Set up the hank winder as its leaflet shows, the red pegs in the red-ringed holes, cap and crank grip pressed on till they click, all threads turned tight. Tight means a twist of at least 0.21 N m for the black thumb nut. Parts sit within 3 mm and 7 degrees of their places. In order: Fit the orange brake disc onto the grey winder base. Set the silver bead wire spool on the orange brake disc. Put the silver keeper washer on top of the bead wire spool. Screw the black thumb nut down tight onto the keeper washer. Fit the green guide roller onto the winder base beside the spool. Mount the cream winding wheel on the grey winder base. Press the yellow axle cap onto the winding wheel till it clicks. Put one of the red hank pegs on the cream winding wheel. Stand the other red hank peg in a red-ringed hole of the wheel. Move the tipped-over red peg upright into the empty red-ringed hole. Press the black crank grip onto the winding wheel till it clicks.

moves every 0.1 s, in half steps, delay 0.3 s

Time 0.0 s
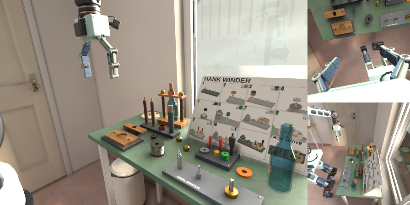C515 R452514391500600499577499436138e431428308

hold
B502502500
B506506500
B511513500
B516519500
B521525500
B525529500
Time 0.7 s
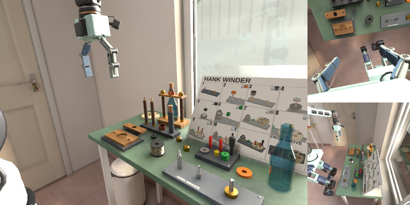C515 R452514394500600499577500436138e430428311

B528532500
B530534500
B530534500
B529533500
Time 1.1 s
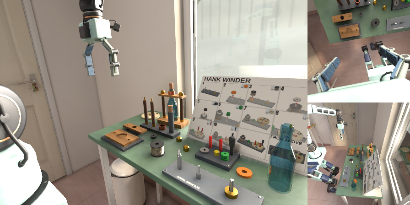C515 R449514408500600499577499436138e428428322

B528532500
B525529500
B521525500
B517520500
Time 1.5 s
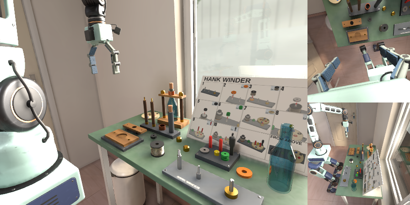C515 R446514427500600499577499436138e425428342

B512514500
B507508500
hold
hold
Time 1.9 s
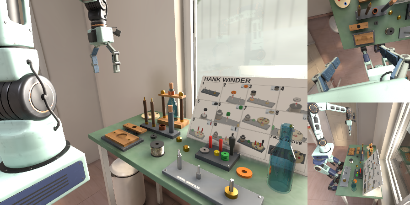C515 R443514441500600499577499436138e422428356

hold
hold
hold
R514508489500498500460
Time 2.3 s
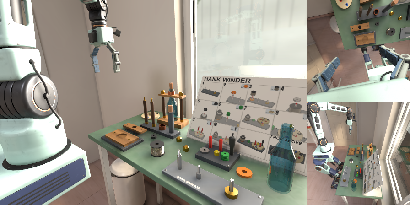C515 R443514442500600499577499436138e422428359

R533516476500496500460
R554526464500494500460
R570536454500492500460
R578542446500490500460
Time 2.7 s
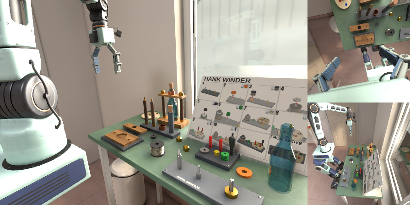C515 R445515440500600499578499437133e422428359

R581542443501488499460
R581540446500488497474
R583540444499486499500
R581542446499486499500
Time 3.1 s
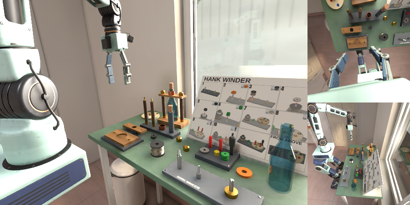C515 R460523430500600500582500443079e423427356

R581544443499486499500
R581542443500484497500
R583542442500484497500
R581542443499484499500
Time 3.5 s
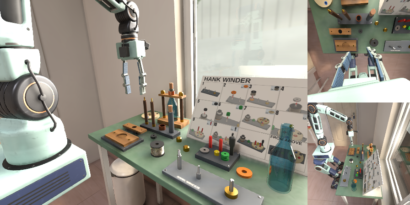C515 R478532418500600499587500451060e425427356

R581542446499484499500
R581540446500484497500
R581542443500482497500
R581542443500482500500
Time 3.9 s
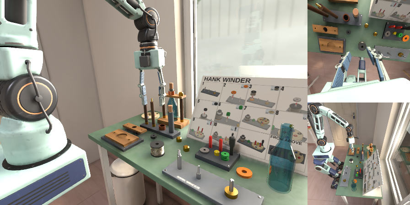C515 R495541405500600499593500462060e431429362

R583542444500484500500
R581542443500484497500
R580542442500484497500
R580542444499484499500e568534518
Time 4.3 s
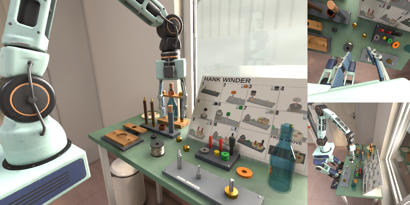C515 R513550393499600500597501475060e442432369

R581542446499486499500e571538512
R580542444500486497500e572540502
R579542443500486497500
R581542443500488497500
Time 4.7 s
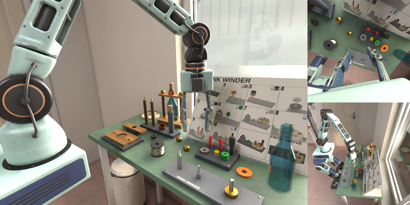C515 R531560381499600500599501486060e457439373

R581542446501490499500
R573538451501490499500
R564536454500492497500
R544532468500496497500
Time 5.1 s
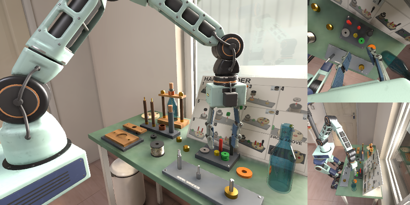C515 R548569368499600500600501496060e474449372

R524524485500498497500
R510516496
R501510499
hold
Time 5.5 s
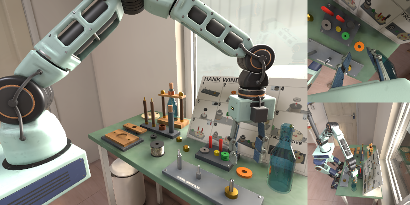C515 R560577360500600500600500501060e487460367

hold
hold
hold
hold
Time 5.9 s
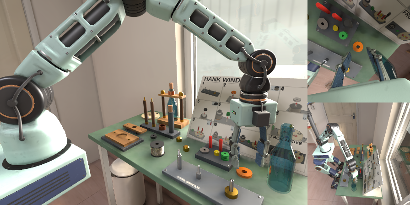C515 R561578359500600500600500501060e487461367

R500510506500488500500
R500518511500474500500
R500524511500468500500
R498524510500468500500
R498528507500478500500
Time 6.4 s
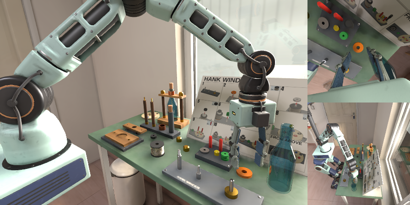C515 R560580360500600500600500508060e488461367

R499530504500490500500
R500522500
R500512500
hold
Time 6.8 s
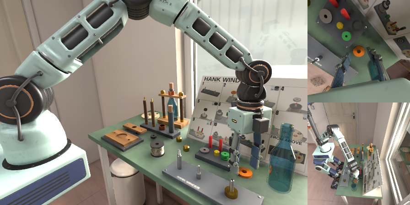C515 R560586362500600500596500527060e490463366

hold
R500500500500500500479
hold
hold
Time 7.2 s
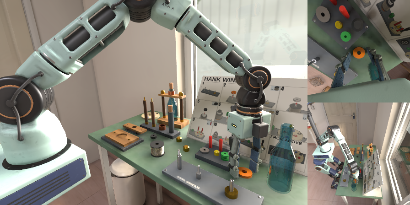C515 R560588362500600500596500527060e491465366

hold
hold
hold
hold
